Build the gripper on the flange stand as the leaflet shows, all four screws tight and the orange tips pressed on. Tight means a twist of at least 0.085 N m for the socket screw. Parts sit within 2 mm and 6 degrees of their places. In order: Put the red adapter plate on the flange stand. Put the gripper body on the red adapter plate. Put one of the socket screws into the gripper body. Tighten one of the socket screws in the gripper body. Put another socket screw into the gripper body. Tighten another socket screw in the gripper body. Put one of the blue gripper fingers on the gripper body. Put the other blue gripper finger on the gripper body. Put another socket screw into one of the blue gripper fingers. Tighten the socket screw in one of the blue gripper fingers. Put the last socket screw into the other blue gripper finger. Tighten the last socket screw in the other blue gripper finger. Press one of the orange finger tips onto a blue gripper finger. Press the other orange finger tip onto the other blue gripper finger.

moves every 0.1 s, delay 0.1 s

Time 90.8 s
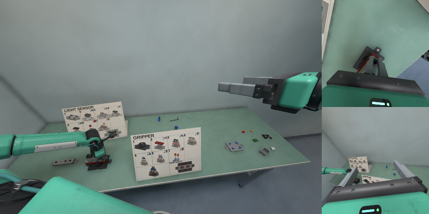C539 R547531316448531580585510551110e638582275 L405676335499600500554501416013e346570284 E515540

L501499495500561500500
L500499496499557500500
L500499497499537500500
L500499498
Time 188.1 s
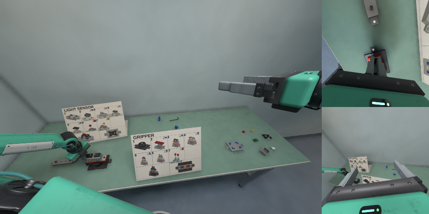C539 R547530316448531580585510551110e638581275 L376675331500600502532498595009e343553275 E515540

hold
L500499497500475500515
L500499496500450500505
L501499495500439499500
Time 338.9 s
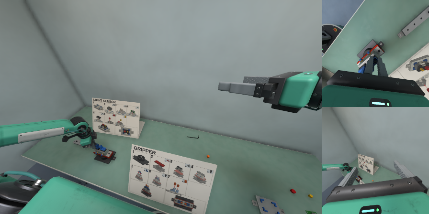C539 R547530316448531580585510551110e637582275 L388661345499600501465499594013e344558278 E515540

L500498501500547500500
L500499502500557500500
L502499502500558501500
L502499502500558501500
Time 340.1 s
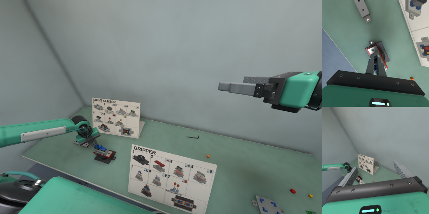C539 R547530316448531580585510551110e638582275 L388661347499600501578500563010e344561279 E515540

L498498496501444500500
L499498495501442500500
L500499495501442500500
L501499495500446500500
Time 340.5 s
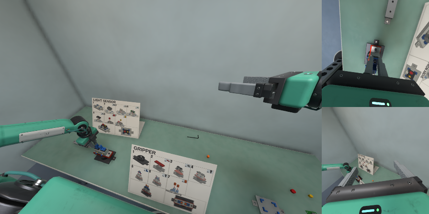C539 R547530316448531580585510551110e637582275 L387661346499600502517499599013e344559278 E515540

L501499497500465500500
hold
hold
hold
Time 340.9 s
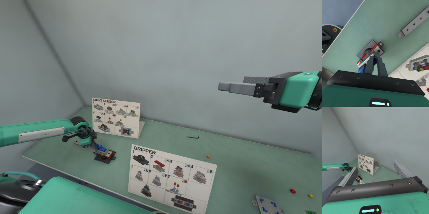C539 R547530316448531580585510551110e637582275 L388661346499600501465498594013e344559278 E515540

L500498500500523500486
L500498501500547500500
L501499502500557500500
L502499502500558500500
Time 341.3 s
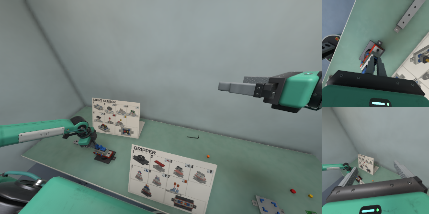C539 R547530316448531580585510551110e637582275 L387661346499600501497499600009e344559278 E515540

L502499502500558500500
L503499501500554501500
L503499500500535501500
hold
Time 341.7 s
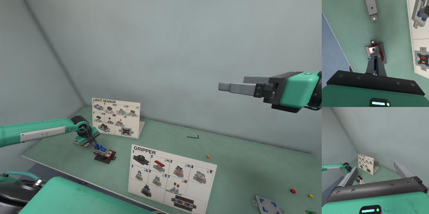C539 R547530316448531580585510551110e637582275 L388661347499600501571500570008e344560279 E515540

L501499499
hold
L501498498500496500514
L500498498500477500505
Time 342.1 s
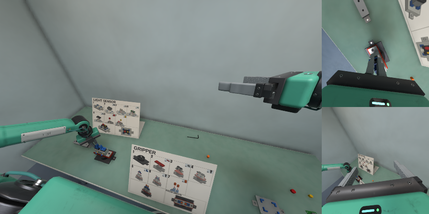C539 R547530316448531580585510551110e638582275 L388661347499600501579500562008e344561279 E515540

L499499497500455500500
L498499496501444500500
L499499495501443500500
L500499495501442499500
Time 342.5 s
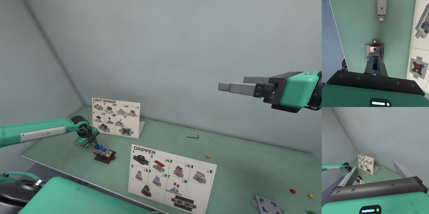C540 R547530316448531580585510551110e637582275 L388661347499600501537499593013e344560279 E515540

L501499495500446499500
L501498497500465500500
hold
hold
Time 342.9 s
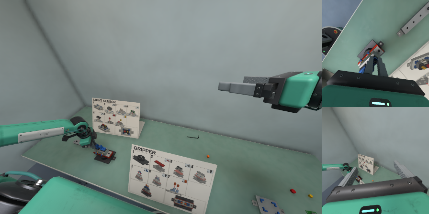C539 R547530316448531580585510551110e637582275 L388661346499600501467499594013e344558278 E515540

L500499498500500500500
hold
L500499499500504500486
L501499500500524500500
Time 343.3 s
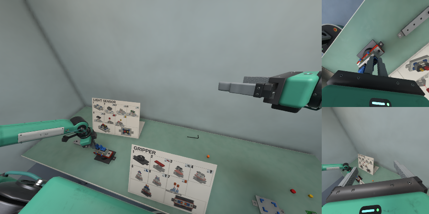C539 R547530316448531580585510551110e637582275 L387661345499600501465499594013e344558278 E515540

L501499501500545500500
L501499502500555500500
L502498502500557501500
L503498502500558501500
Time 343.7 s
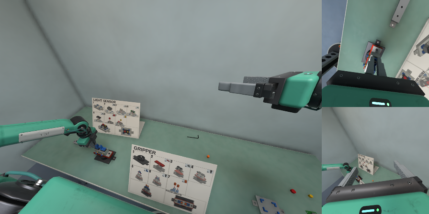C539 R547530316448531580585510551110e638582275 L387661346499600501518499598008e344559278 E515540

L503499501500554500500
L501499498500498500500
hold
L500498498
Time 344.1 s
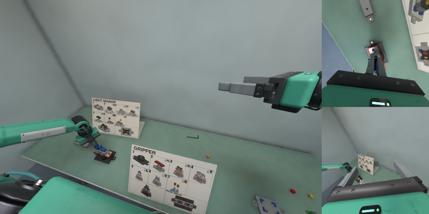C540 R547530316448531580585510551110e637582275 L388661347499600501564500577008e344560279 E515540

hold
hold
L501498499500500500514
L500498499500499500505
hold
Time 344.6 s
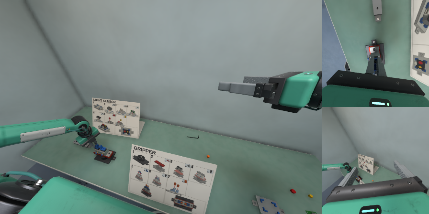C539 R547530316448531580585510551110e637582275 L388661347499600501555500584016e344560279 E515540

L500499498501489500500
L500499497501475500500
L500499496500465500500
L500499496500463500500
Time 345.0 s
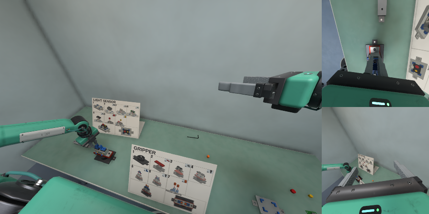C539 R547530316448531580585510551110e637582275 L387661347499600502539499592013e344559279 E515540

L500499497501474500500
L500499498501488500500
hold
hold
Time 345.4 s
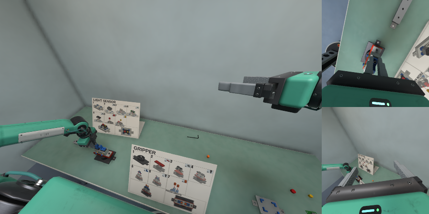C539 R547530316448531580585510551110e637582275 L387661346499600502503498600013e344559278 E515540

L501499499499510500487
L501499500499520500500
L501499500500524500500
L501498500500524500500
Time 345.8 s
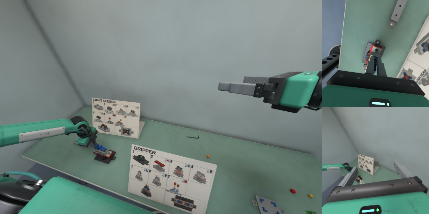C539 R547530316448531580585510551110e637582275 L387661346499600501516499599009e344559279 E515540

L501498500500524501500
L502498500500523501500
L502498500500518500500
L501499499500512500500
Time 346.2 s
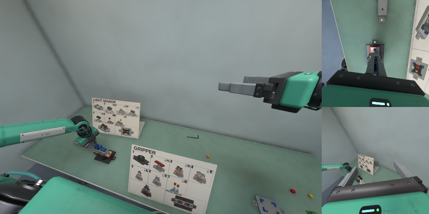C540 R547530316448531580585510551110e637582275 L388661347498600501548500587008e344560279 E515540

L501499499500508500500
L501499499500508500500
L501499499500498500500
hold
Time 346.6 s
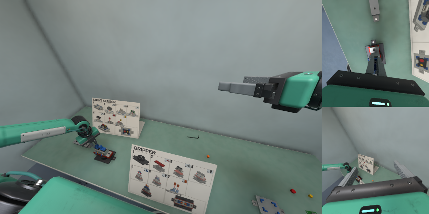C539 R547530316448531580585510551110e637582275 L388661347498600501561500579008e344560279 E515540

hold
hold
hold
L500499498500500500514
L500499498500500500510
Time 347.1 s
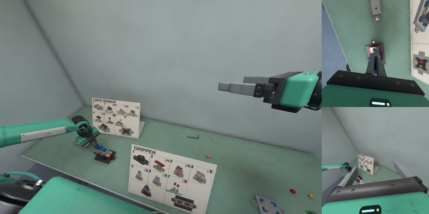C539 R547530316448531580585510551110e637582275 L388661347498600501557500582008e344561279 E515540

hold
L501498499
hold
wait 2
L501499497501482500495
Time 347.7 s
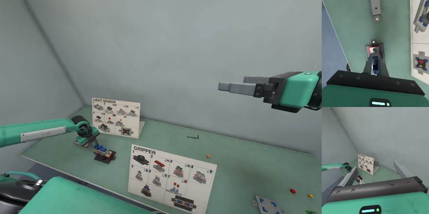C539 R547530316448531580585510551110e637582275 L388661347498600501557500582018e344560279 E515540

L501500496501464500500
L500500495501456500500
L500499496501456500500
L501498496501456500500
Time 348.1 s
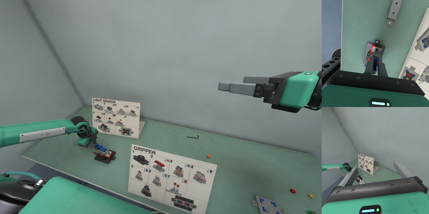C539 R547530316448531580585510551110e637582275 L388661346498600502512499599013e344559279 E515540

L501499496501458500500
L501499497500473500500
hold
hold
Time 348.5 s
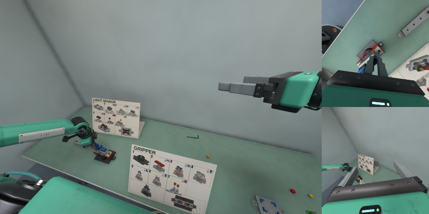C539 R547530316448531580585510551110e637582275 L388661345498600501464498593013e344559278 E515540

hold
L500499499500510500487
L500499500500519500500
L501499499500524500500
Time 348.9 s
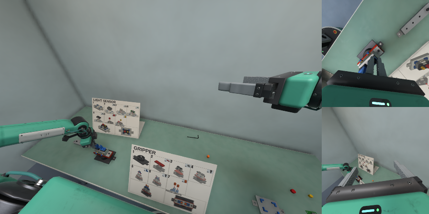C539 R547530316448531580585510551110e637582275 L388661346498600501473498596008e344559278 E515540

L501499499500523500500
L501499498500518500500
L501498498500498500500
hold
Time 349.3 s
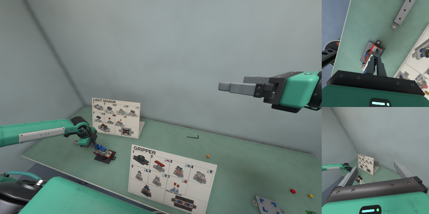C540 R547530316448531580585510551110e637582275 L388661346498600502499498600009e344559278 E515540

hold
hold
hold
L501498499500500500514
L501498499500500500509
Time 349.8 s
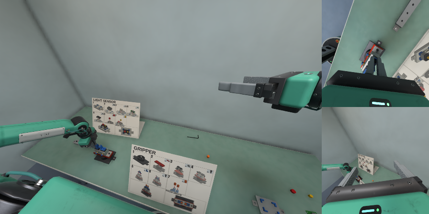C540 R547530316448531580585510551110e638582275 L388661346498600502492498600010e344559278 E515540

hold
hold
hold
hold
L500493498501500500509
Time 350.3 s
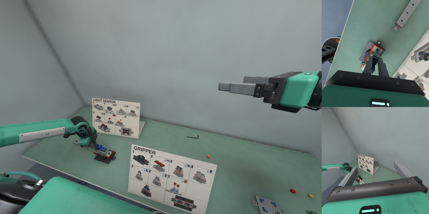C539 R547530316448531580585510551110e637582275 L388661346498600501492498600017e344559279 E515540

L501486498
L501478498
L501472499500502500500
L501471500500510500500
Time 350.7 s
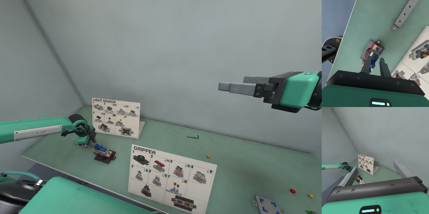C539 R547530316448531580585510551110e637582275 L388655346498600502492498600026e344555278 E515540

L503475502499519500500
L506480506499526500500
L508484511500530500500
L511490513500531500500
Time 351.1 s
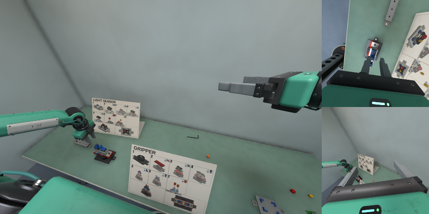C539 R547530316448531580585510551110e637582276 L389645348499600502521498598026e344550277 E515540

L513494515500531500500
L513497516500531500500
L513499517500532501500
L513501516500532501500
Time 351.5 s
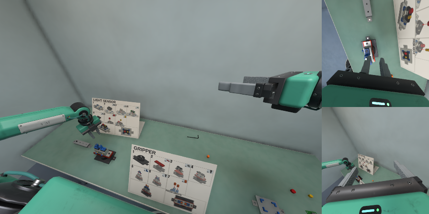C539 R547530316448531580585510551110e637582275 L394643355499600502562499578026e344560279 E515540

L513503516500531500500
L512507515500531500500
L511510513500531500500
L509512509500528500500
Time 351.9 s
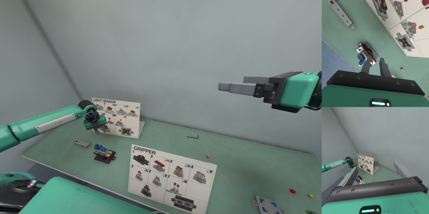C540 R547530316448531580585510551110e637582275 L399646362500600502591500542026e347575284 E515540

L506512506501523500500
L503513502501516500500
L502513500500510500500
L501508499
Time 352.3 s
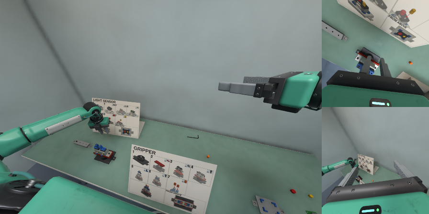C540 R547530316448531580585510551110e637582275 L401652365500600502599500514026e350582287 E515540

hold
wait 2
L501499498
hold
B499502500
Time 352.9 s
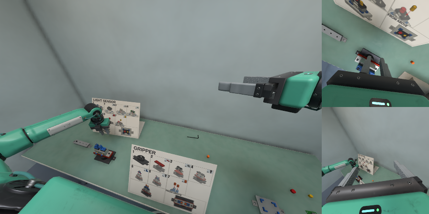C540 R547530316448531580585510551110e637582275 L401653365500600502599500512026e350583287 E515540

B496510500
B492520501
B487531501
B483541501
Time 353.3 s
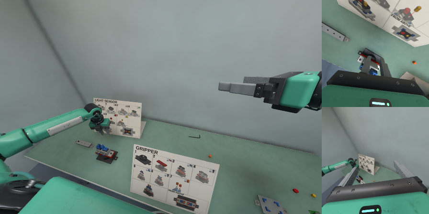C540 R546531316448531580585511551110e637581275 L400653364499600502599500512026e350583287 E515540

B479549501
B477555501
B475560502
B474563502
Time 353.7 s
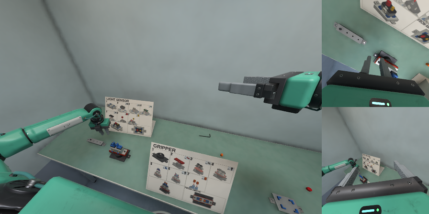C539 R546530316448531580585510551110e641581276 L401653365500600502599500512026e354583287 E515540

B474563502
B474561501
B475558502
B478553502
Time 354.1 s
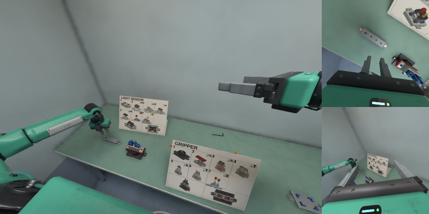C540 R547530316448531580585510551110e641582276 L401653365500600502599500512026e354583287 E515540

B481546501
B485537501
B489527501
B493517501
